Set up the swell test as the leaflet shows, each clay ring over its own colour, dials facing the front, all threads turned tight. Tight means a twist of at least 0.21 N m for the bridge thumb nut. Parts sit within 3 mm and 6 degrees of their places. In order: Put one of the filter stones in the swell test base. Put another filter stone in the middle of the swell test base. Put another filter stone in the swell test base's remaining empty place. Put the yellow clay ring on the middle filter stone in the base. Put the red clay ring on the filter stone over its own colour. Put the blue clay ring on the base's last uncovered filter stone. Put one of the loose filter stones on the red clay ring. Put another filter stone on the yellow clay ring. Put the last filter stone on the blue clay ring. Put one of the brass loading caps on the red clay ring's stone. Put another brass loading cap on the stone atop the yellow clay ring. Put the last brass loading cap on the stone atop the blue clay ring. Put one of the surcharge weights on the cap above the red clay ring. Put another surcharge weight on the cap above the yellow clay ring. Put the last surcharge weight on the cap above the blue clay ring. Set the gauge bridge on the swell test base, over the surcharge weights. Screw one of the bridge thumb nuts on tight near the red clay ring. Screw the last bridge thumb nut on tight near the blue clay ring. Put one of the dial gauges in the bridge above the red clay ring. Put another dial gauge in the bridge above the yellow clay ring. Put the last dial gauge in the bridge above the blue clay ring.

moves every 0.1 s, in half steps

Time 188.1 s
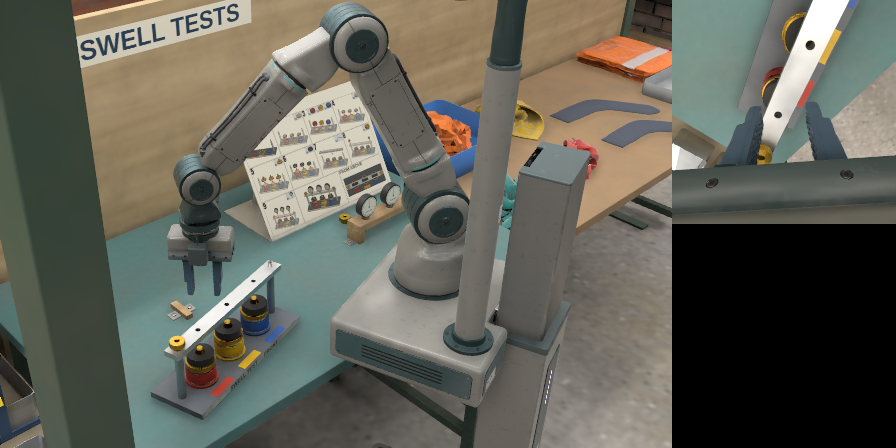C532 R446732570500600500600500499037e511617589

R554510616502480500500
R554512616502480500500
R552512614500478500500
R552512616500478500500
R554512616500480500500
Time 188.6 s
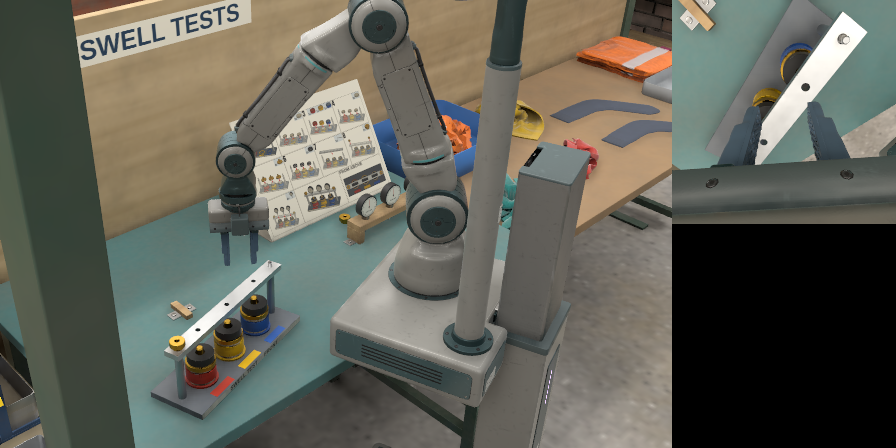C532 R458735596499600500599501516040e521612599

R554510616502480498500
R552510614502478498500
R552510616502478500500
R554512616500478500500
R554512616500478500500
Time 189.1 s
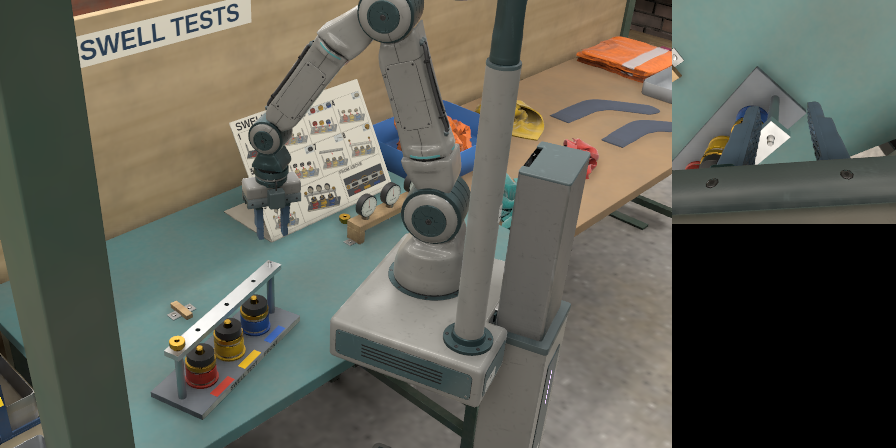C532 R472737625500600500594500534040e526611608

R554512614500478500500
R552512616502478500503
R554510616502480500500
R554510616502478498500
R554510616500478498500
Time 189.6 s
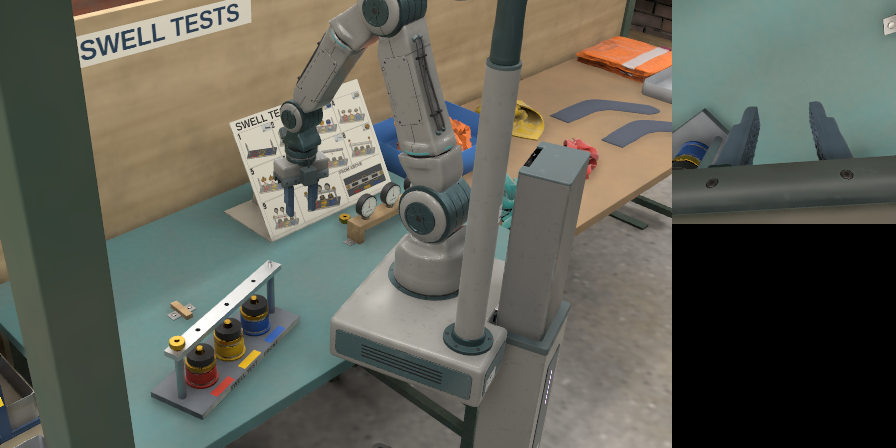C532 R486740654500600500587500550043e527613619

R552512616500478500500
R552512616502480500500
R552512614502478500500
R552518614502478500500
R552528612500480500500e515534581
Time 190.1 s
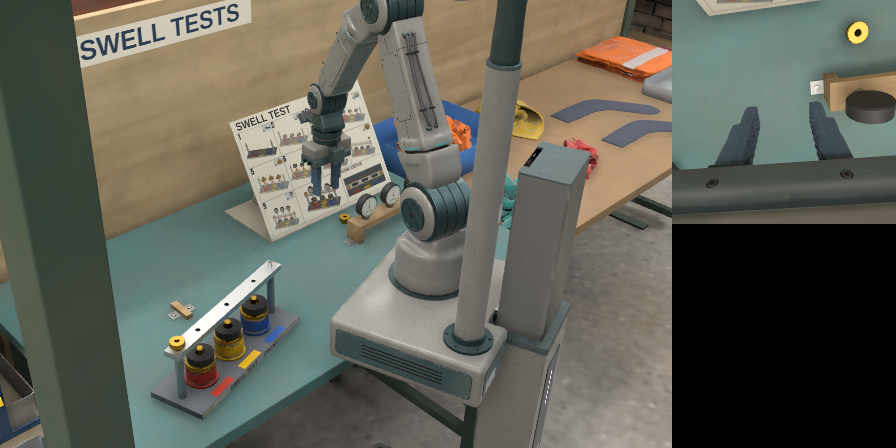C532 R501744685500600500574500567043e528618635

R549546606500482500500e512542589
R544564595502482500500e508552592
R535586575502486500500
R525598554502490500500
R513590529500494500500
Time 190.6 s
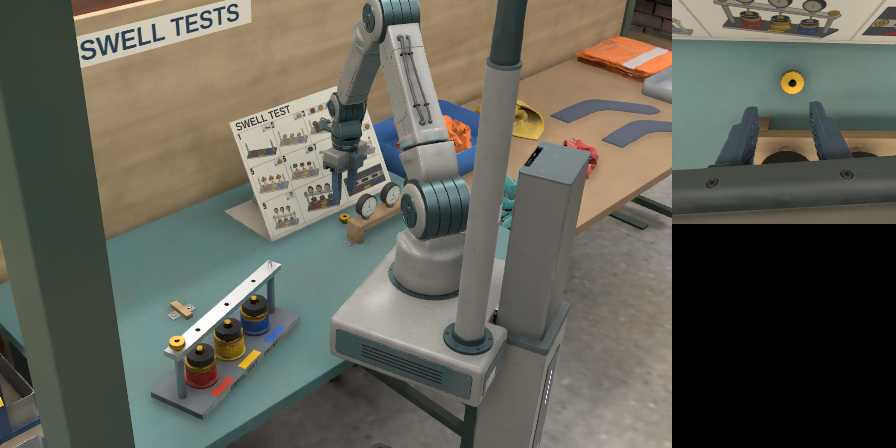C532 R512761707500600500565500576043e530632658

R505570512
R500538502
R500514500502500500500
hold
hold
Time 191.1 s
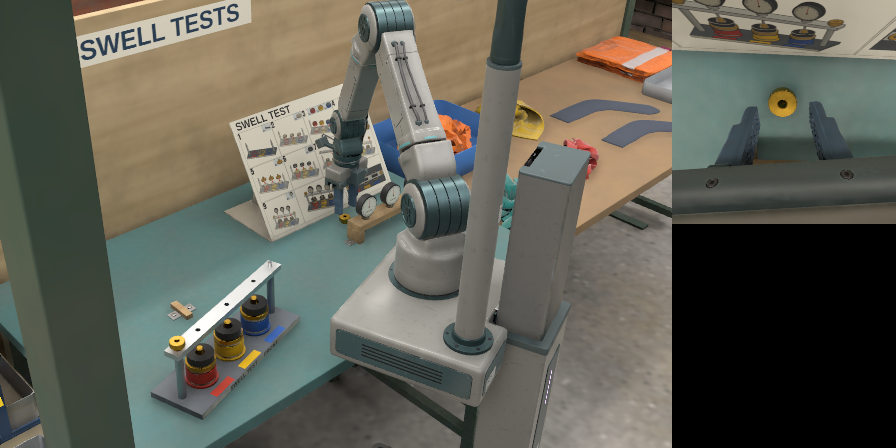C532 R512771709500600500563499577043e528638664

hold
R500516500
R500534498
R500542498
R500536500
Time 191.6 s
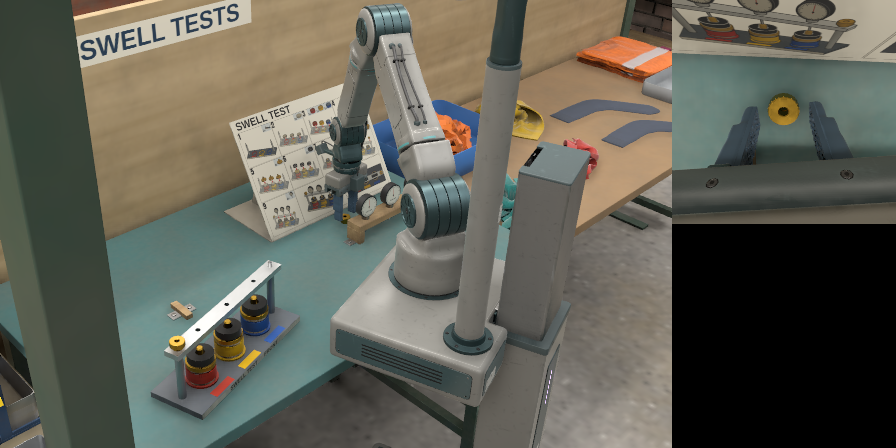C532 R512776708501600500563500577043e527641667

R500522500
hold
hold
R500500500500500500473
hold
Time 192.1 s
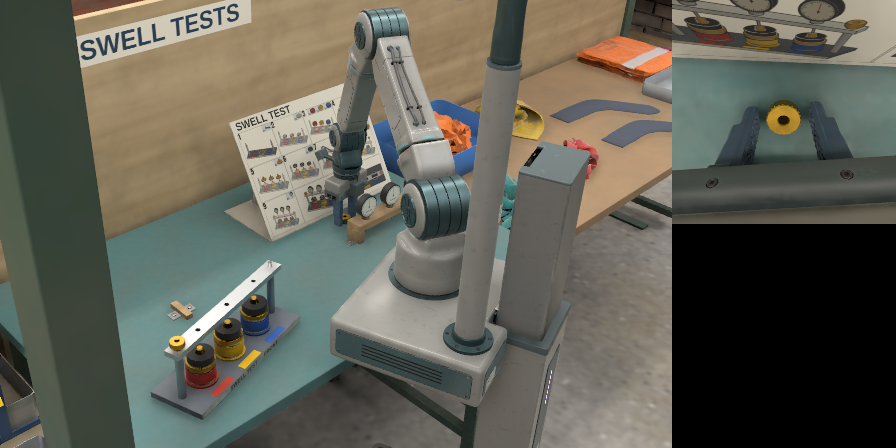C532 R512779708500600500563499577032e526643668

hold
hold
hold
hold
R497472492500494500500
R492444483500482500500
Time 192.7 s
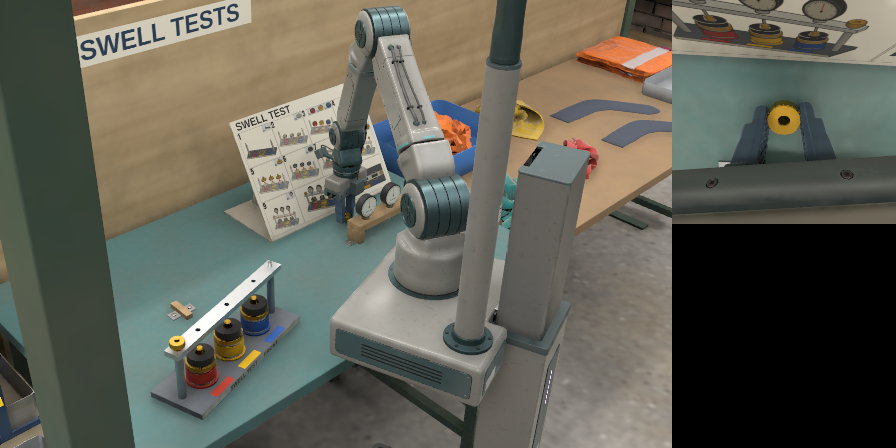C532 R512776708500600500561499579026e527642667

R482420455500456500500
R472418428500432500500
R464424407500412500500
R459436399500404500500
R459448395498400500500
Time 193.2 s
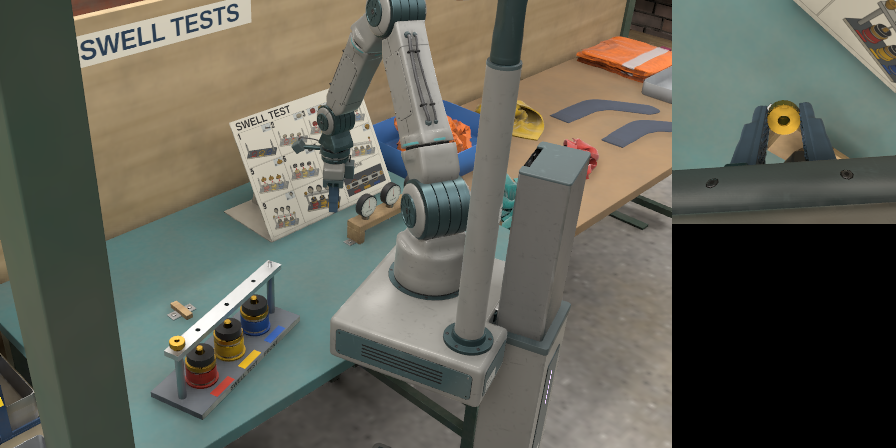C532 R504758688500600501499499600026e531626651

R457456397498400500500
R459460397500400500500
R459460397500400500500
R459460395500398500500
R459460395498400498500
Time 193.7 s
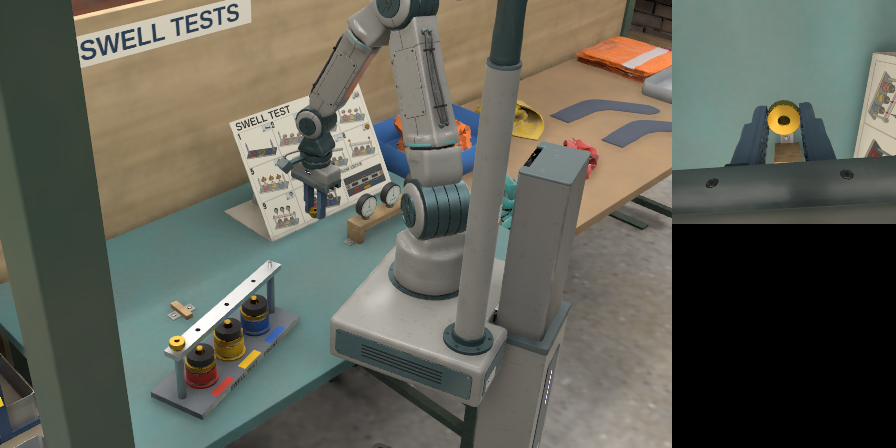C532 R493747662500600501422499562026e535616636

R459460397498400500500
R457460397498400500500
R457458397498400500500
R457460395500400500500
R457462395498400500500
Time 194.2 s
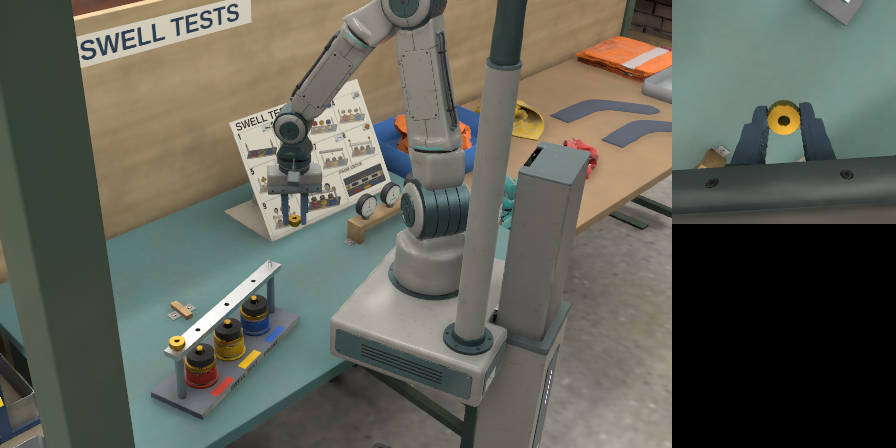C532 R482737636500600501402500479026e537611623

R457464397498400500500
R457470399498402500500
R459482403498406500500
R467502421498424500500
R477518446498448500500
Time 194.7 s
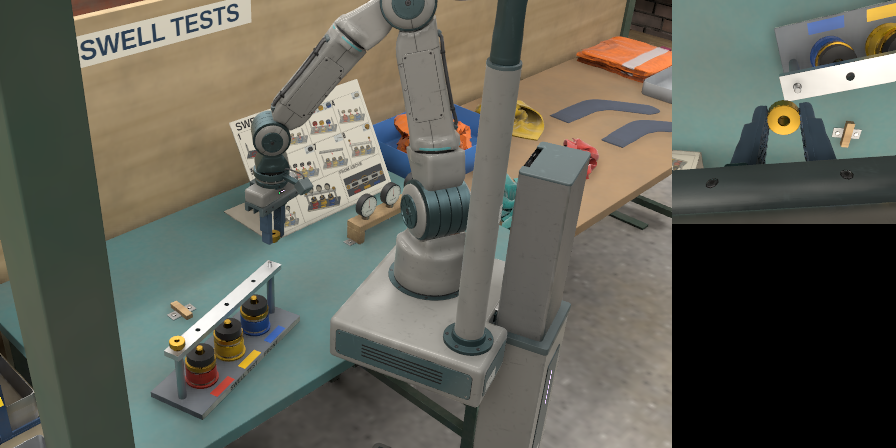C532 R473733613500600501444501417026e534611619

R488518473498472500500
hold
hold
hold
R500514500
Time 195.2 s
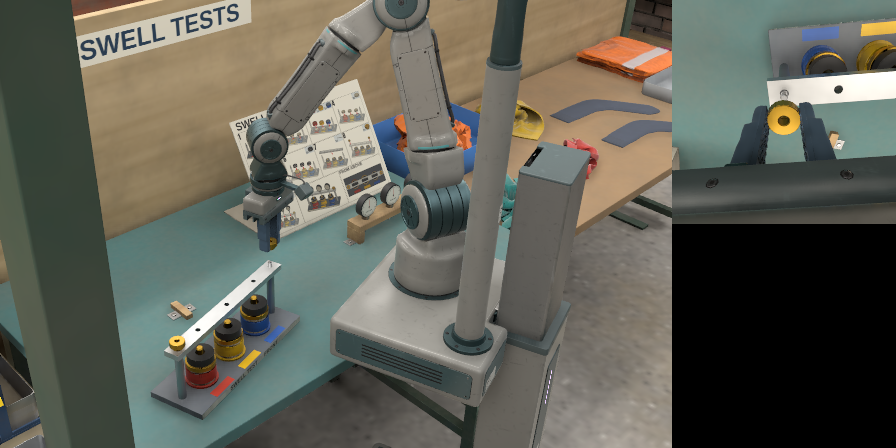C532 R472735611500600500451500413026e531612622

R500530500
R500538500
R500534502
R500526500
R500520500
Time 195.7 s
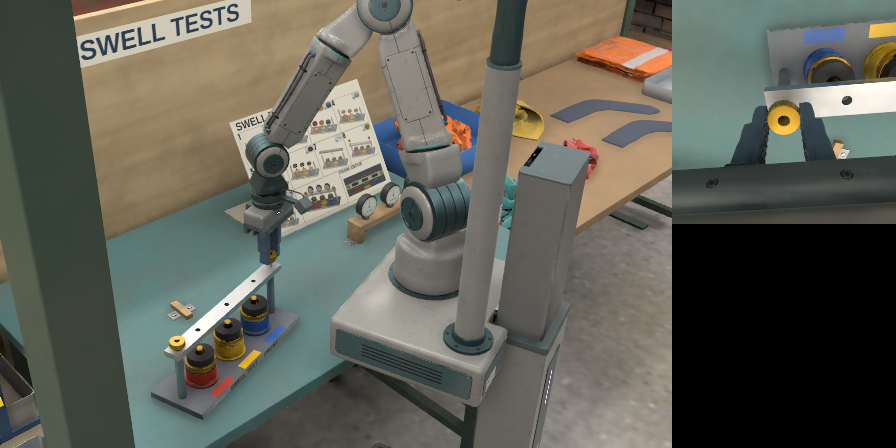C532 R472743611500600500451500413026e525615627

R500516500
R500512500
hold
hold
R502502500500546500500
